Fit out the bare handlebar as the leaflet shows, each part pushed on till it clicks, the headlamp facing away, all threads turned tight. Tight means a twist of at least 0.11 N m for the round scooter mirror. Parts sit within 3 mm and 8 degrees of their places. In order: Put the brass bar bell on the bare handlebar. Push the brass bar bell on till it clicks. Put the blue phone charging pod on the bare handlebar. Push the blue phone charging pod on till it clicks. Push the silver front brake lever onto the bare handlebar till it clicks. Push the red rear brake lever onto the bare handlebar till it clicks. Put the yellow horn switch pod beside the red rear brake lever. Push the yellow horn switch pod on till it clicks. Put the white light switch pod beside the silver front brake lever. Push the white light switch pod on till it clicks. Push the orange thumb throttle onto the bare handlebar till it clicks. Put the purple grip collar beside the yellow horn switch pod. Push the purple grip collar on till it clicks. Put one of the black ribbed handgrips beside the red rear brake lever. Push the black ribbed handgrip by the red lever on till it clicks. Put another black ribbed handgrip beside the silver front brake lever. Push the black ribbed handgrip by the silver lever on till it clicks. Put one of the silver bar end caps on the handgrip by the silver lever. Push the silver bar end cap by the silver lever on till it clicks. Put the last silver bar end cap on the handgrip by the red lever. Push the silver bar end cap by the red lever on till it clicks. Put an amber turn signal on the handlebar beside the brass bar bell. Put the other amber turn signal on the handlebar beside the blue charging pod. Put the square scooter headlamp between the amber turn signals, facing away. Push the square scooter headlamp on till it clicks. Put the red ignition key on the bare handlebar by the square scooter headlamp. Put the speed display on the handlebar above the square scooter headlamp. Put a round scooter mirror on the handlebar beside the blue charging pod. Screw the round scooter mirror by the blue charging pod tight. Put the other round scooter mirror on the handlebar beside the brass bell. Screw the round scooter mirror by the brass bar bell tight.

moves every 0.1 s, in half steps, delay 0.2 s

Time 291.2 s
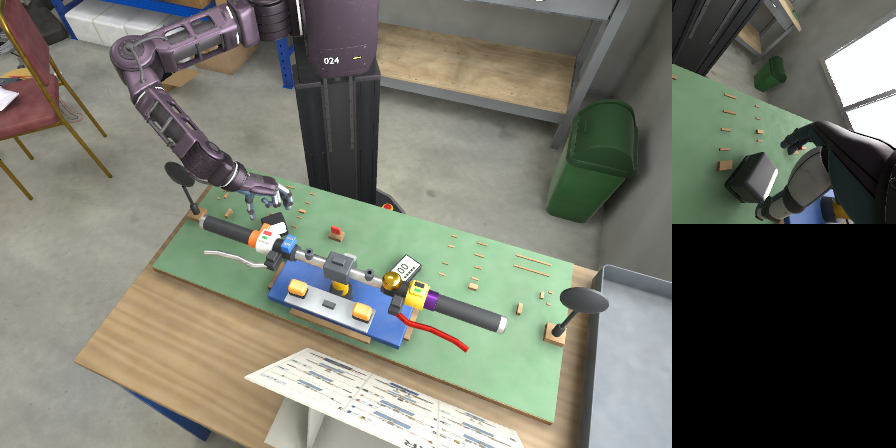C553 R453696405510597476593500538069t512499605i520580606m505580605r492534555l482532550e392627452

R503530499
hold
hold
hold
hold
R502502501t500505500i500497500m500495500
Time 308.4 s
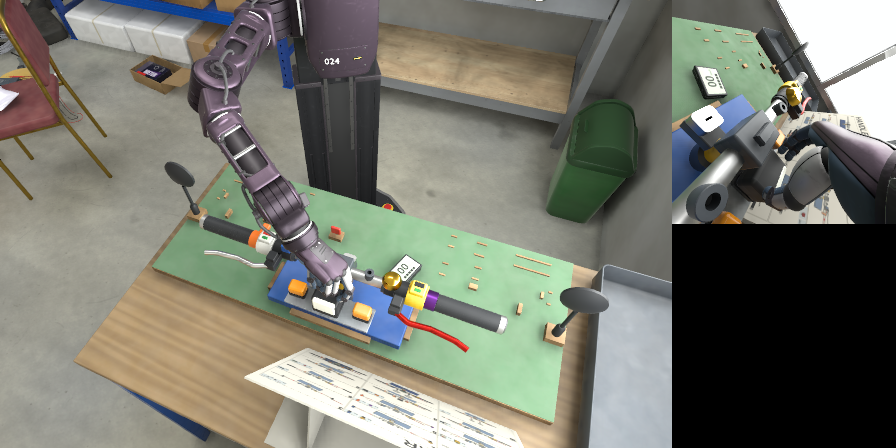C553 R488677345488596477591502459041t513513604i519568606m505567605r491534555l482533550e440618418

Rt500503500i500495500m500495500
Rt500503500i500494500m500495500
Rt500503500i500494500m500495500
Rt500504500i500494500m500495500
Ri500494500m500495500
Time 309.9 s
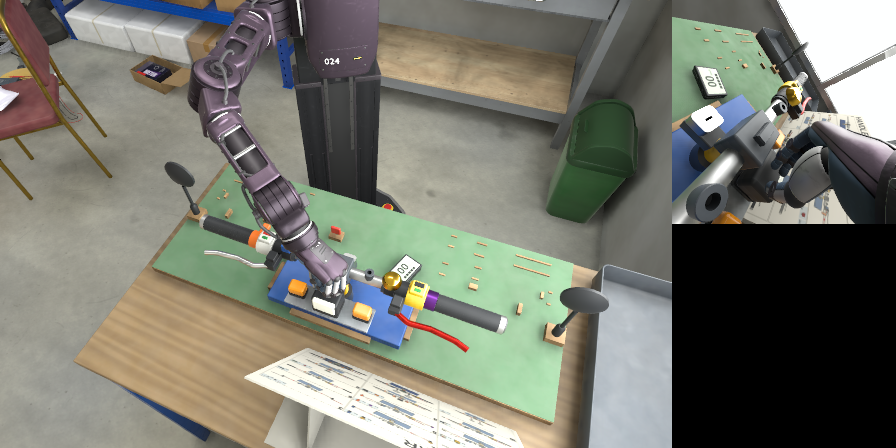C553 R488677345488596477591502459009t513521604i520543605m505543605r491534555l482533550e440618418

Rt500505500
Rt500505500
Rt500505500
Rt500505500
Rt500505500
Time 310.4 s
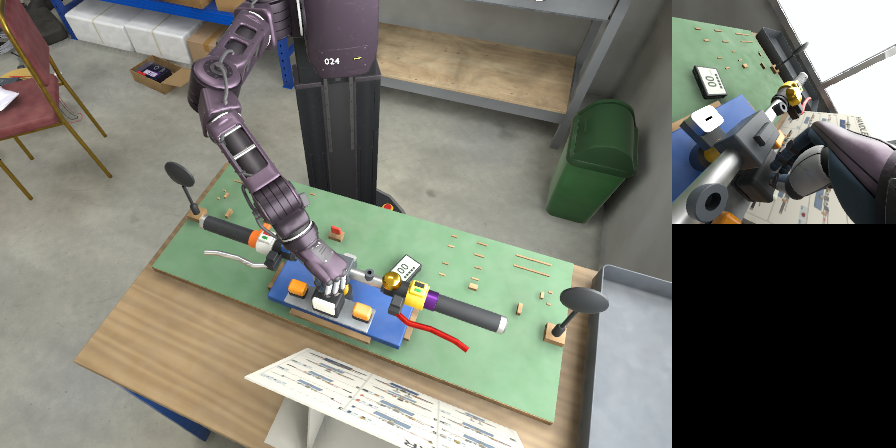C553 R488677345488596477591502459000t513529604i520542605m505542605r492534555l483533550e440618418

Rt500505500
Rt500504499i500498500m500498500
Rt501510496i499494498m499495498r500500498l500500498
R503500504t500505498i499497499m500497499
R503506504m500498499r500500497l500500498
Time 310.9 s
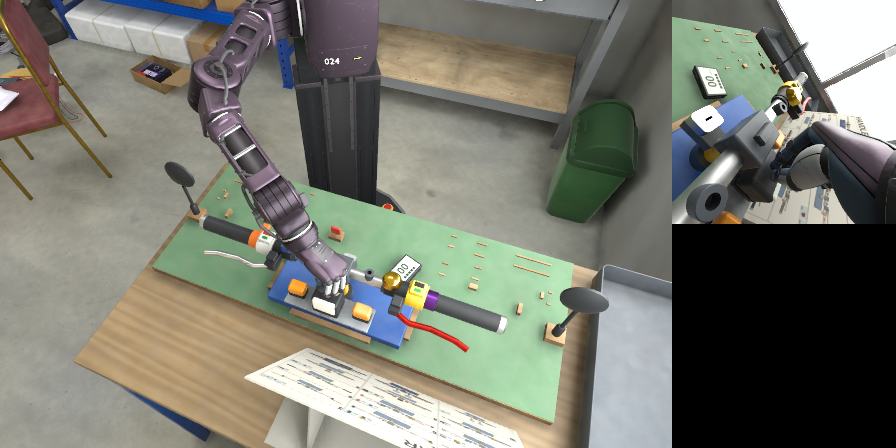C553 R488677345488596477591502459000t513534605i520542605m505542605r492534555l483533550e440618418

R501512503l500500498
R501518503t500504499r500500498
R499528502r500501498l500501499
R499540502l500501499
R496548498
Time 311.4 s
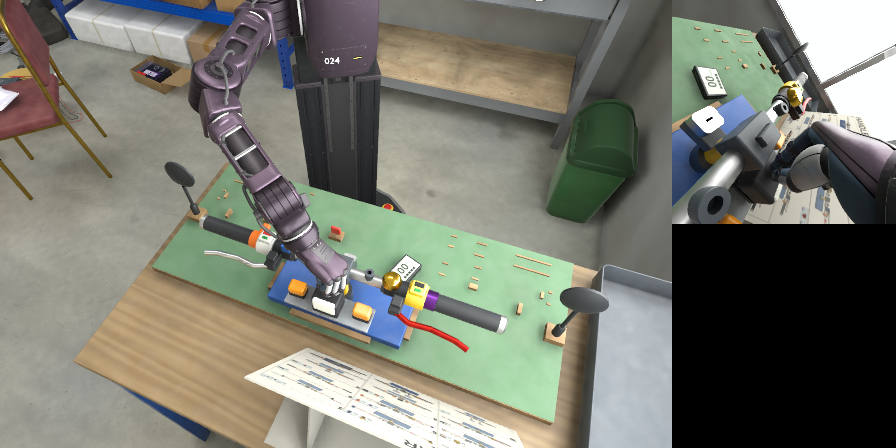C553 R489677345488596476591501459000t512534604i519540605m506541605r492534552l482533547e440619418

R496550500t502511496i500498499m499496498
R495550502t503518493i499496498m499493496r500500499l500500499
Rt503520492i499495498r500500498l500501498
hold
R501506494500500500500t504519492m499494496r500501498l501501498
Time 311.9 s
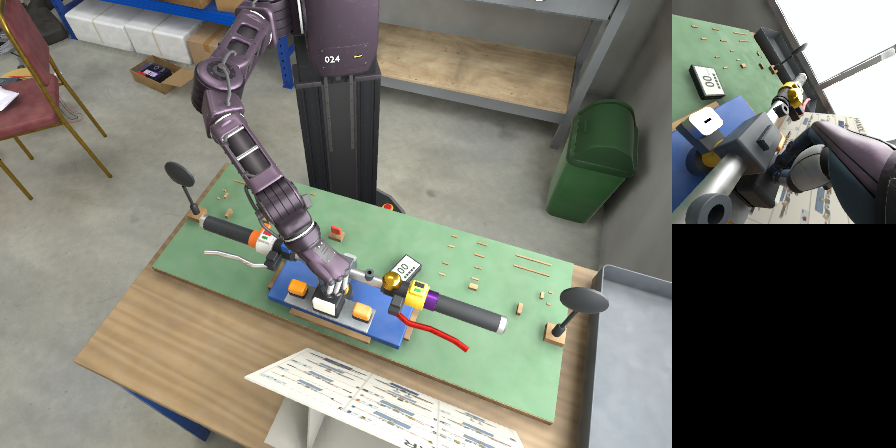C553 R490678345489596475591499459000t511533605i518537603m505539604r492535550l482534546e440620418

Rt504518493r500501498
R501506494t503516494i499497499m499494497l500500499
Rt503517493
Rt503514494i499497498m499495497
Rt503514495i499497499m499495497
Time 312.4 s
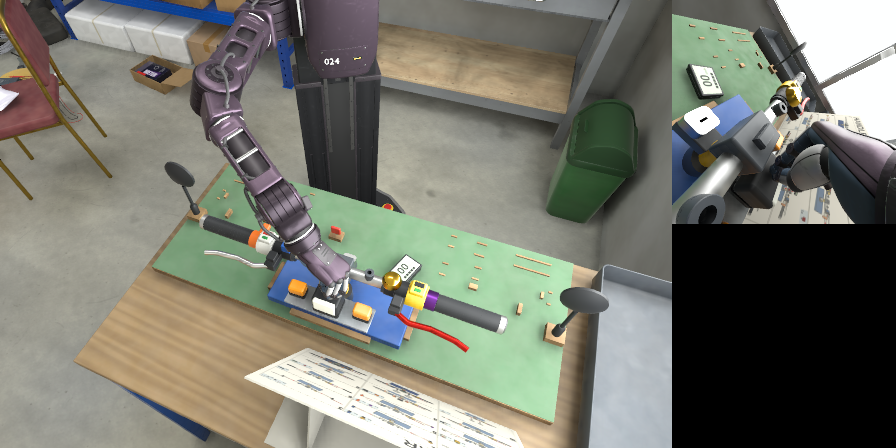C553 R489678344489596475591499458000t511535604i519538604m505540605r492536548l482535543e440620418

Rt502508497i500501500m500498498r500501498l500501499
R499504502502500501500t502510496i499500500m500497498r499500500l501500500
R496502503504500502500t504524489i498494497m499490494r500500502l501499501
R496496505503500504500t508541471i495483489m497481486
R496480505t509542468i494481487m497480485r500500501l500500501
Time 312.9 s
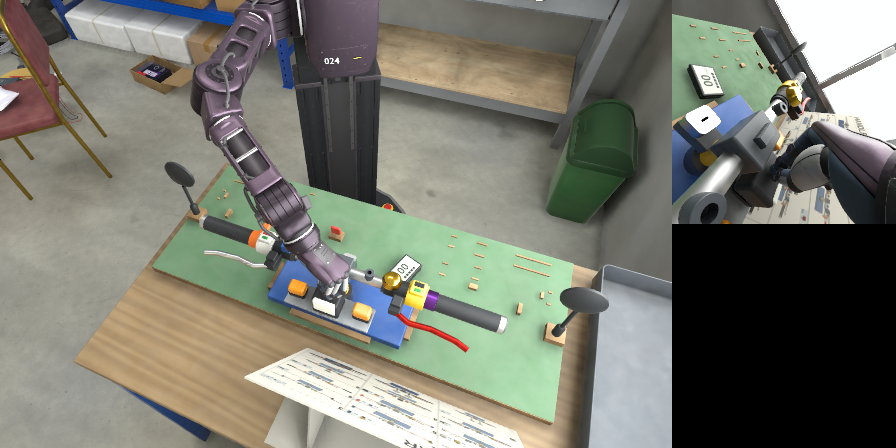C553 R489678344489596475591500458000t511534604i519538604m505541604r491536547l482535543e440620418

R498460510t505529481i495487492m498485490r500500499l500501500
R500448520499500502500t508535471i494483489m498481486l500501499
R499452530496498503500e473452514
R497462543r500501499e466446521
R498470556495500502500t506532476i495484491m498483488r500501498l500500499e459444525
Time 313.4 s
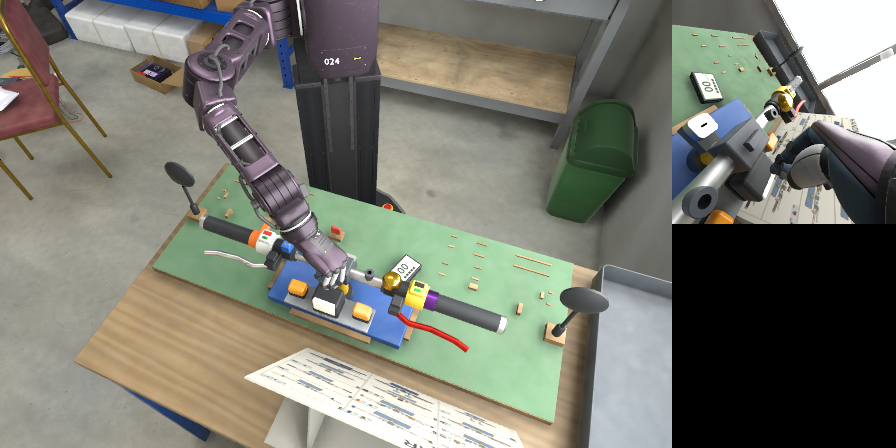C553 R488669347487596475591502459000t513542602i519537604m505540604r492536548l482535543e437613420

R499484568495502502500t504525483i497488494m498487492l500501498e459452527
R503498574495500502500t502518489i498491496m498490495r500501498e456466528
R505518582494500504500t500509494i500495498m499495498e456488523
R511536589492500503500t500502497i504500500m498499500r499501498l500501499e456510519
R516554596489500504500t500498499i506504502m498503502r499500500l500500501e461526512
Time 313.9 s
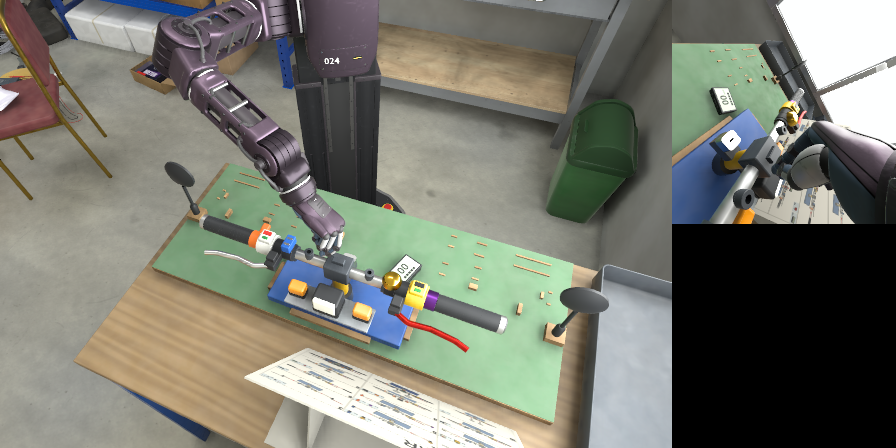C553 R487666361485595471591501459000t511540602i515538604m506539604r492537546l482536541e428603425

R519566604488500506500t498497500r500499502l500499502e467548504
R521568610488500506500t498498500i502504502r500499504l501498503e473560501
R520566607488500503500t498498500i502503501r500499504l501498503e481568498
R516560598490500502500r500499503l501499503
R514552582492500503500
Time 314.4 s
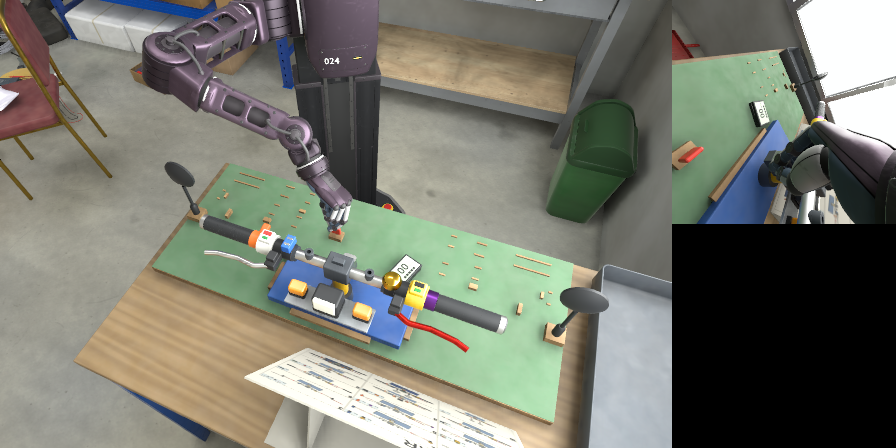C553 R491682388481590461591501458000t512539601i522541605m503540605r491536549l482535544e418614428

R508546557495500502500
R506538534
R502522514
R502508505
hold
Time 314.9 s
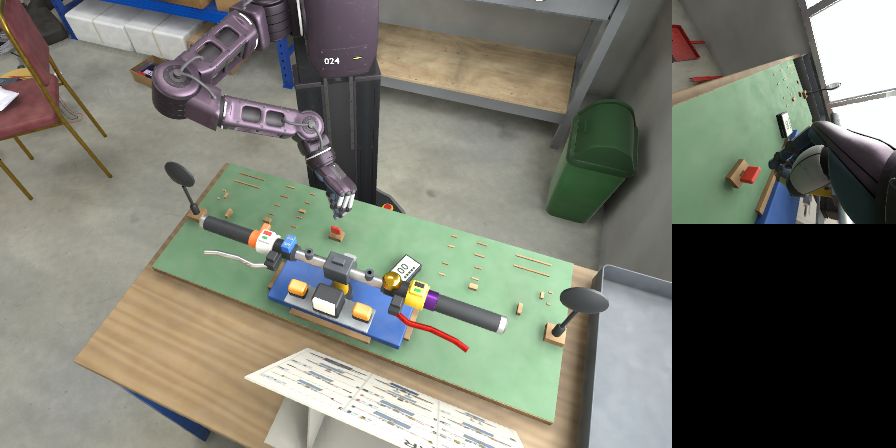C553 R492693401481588458591500458000t512538601i523542605m503540605r492535550l482534546e418625427

Ri499499500
hold
Rt497499500
hold
R503500499
hold
R502500501i499499500
hold
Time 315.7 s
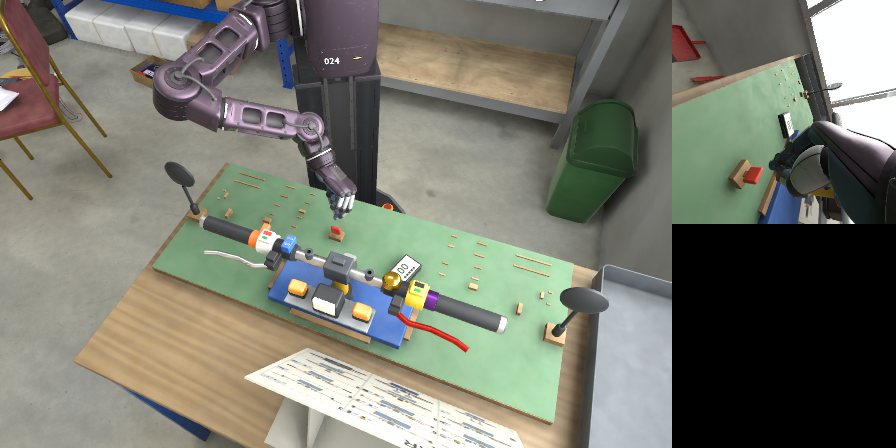C553 R493693401481588458591500458000t512538601i522541605m503540605r492535550l482534546e418626427

hold
Rt498501500
Rt498500500i501501500
Rt497490503i501512503m499497495r500500501
Rt496471504i500529503m499492479r500500502l500500501
Rt495461503i495539500m501495466r500498503
Rt497462499i494531497m500501466r500499504l500500501
Rt501475497i495521496r500499503l500500501
Rt503487498i496513496m500503492l500500501
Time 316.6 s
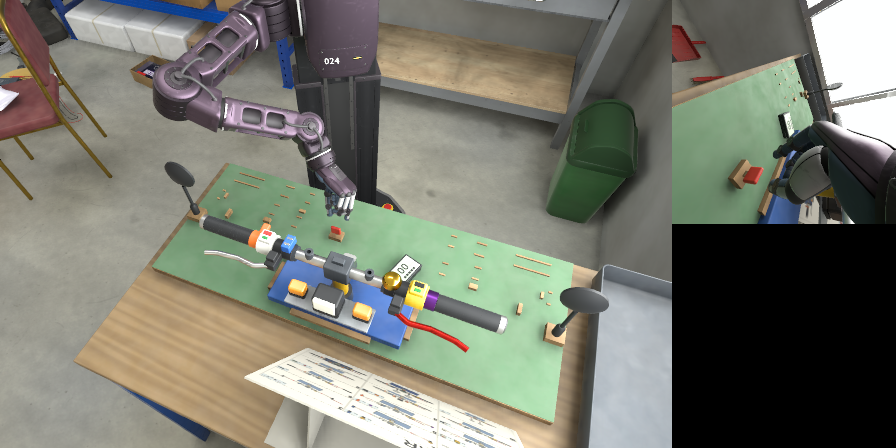C553 R492693401481589458591500458030t508509605i520572608m504532577r492534553l482534546e418626427

Rt502493499i496509497m501501497r500500501l500500501
Rt502496500l500500501
Rt501498500m501500499l500500501
Rt501500500l501499502
Rt501503501i500499501
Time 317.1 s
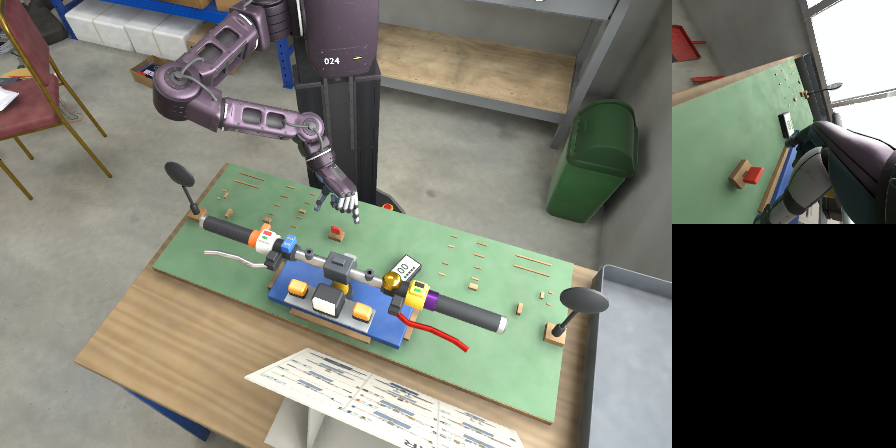C553 R492693401481589458591500458062t511489603i514588604m504537563r492534555l482534548e418626427

R502502501t501517501i500488501
R500508500500498500500t501517501i500489501
R500512500498496499500i499487500
R499512502498496499500t500513500i499488500
R499510502t500507500i499488500
R500508500500496500500t500507500i500495500
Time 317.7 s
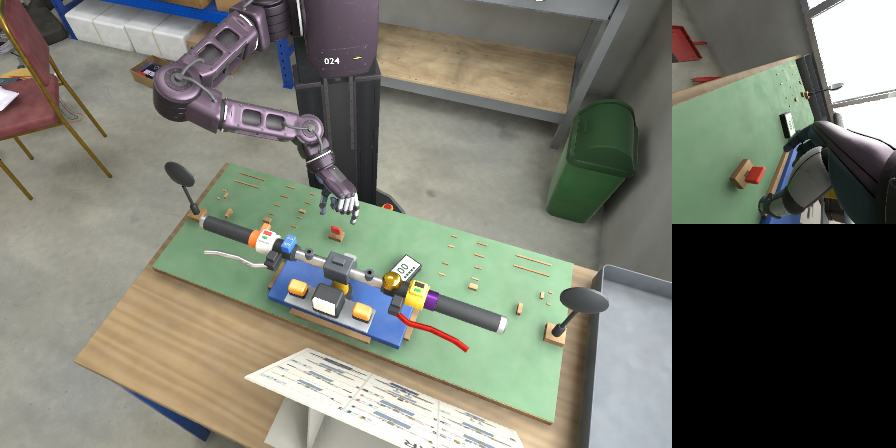C553 R492694401481588457591500459039t512505604i513576605m505537563r492534556l482533550e418627427

R500508500t500501500
R500510500501498498500t501514498i501487498m500500498r500500499l500500499
R502510501t501500500i500498500m500499500r500501500l500500501
R502510501t502518496i502481496m500500498r500500499l500500499
R502510501t500495501i500505501m500500501r500500501l500500501
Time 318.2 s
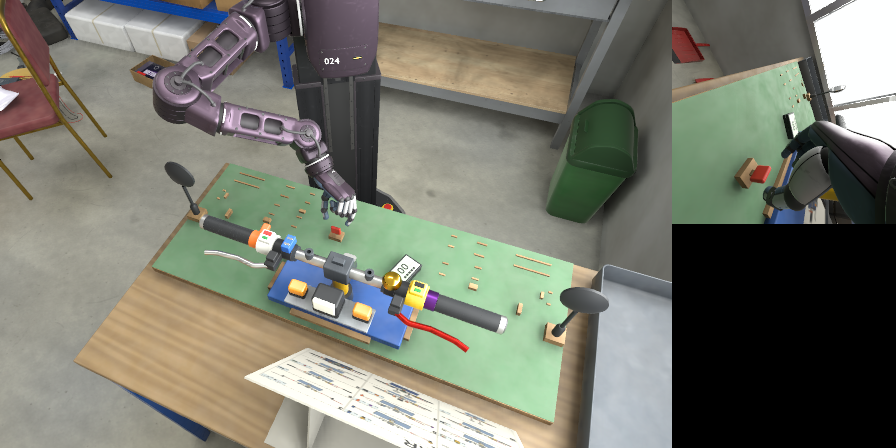C553 R492697400483589457592499462018t513519604i513561605m505537562r492534555l482533549e417629428

R500510500
R501508498
R500510500
R502510501
R502510501
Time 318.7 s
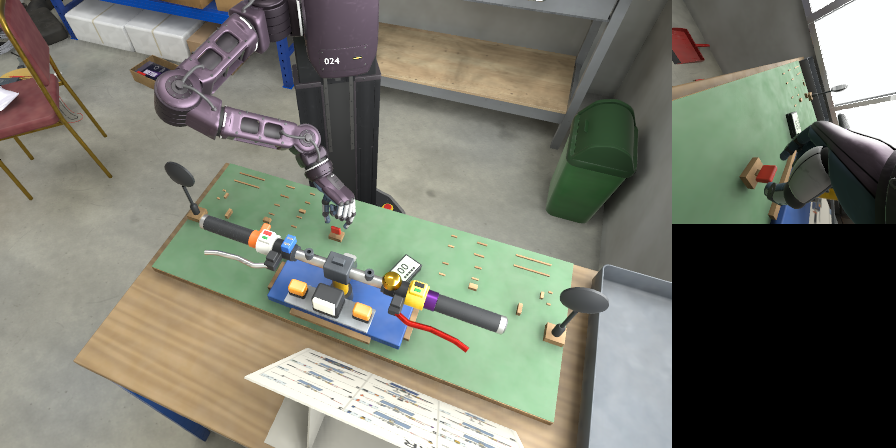C553 R492699400483589457592499462021t513516604i513564605m505537562r492534556l482533550e417630428

R501508498
R500508500
R500510500e503502499
R502512501
R502508501
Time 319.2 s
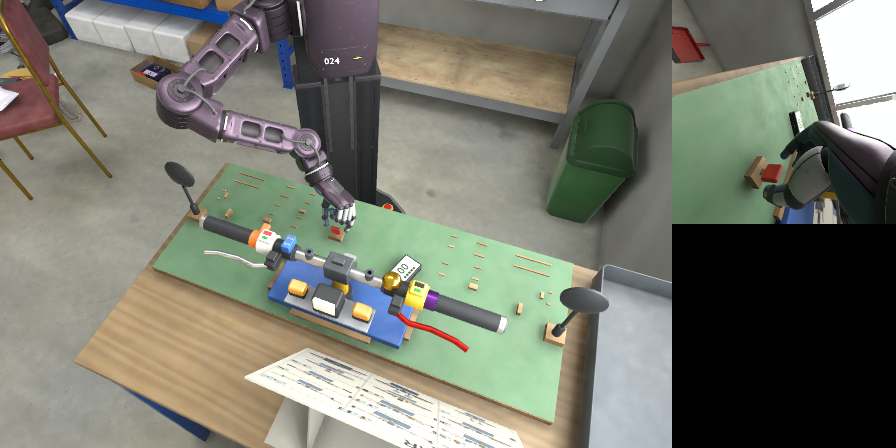C553 R491702400484589457592499462023t513515605i513564605m505537563r492534556l482533550e417632428

hold
R500500500
hold
hold
R502502501502500501500t500506500i500495500
R501502498
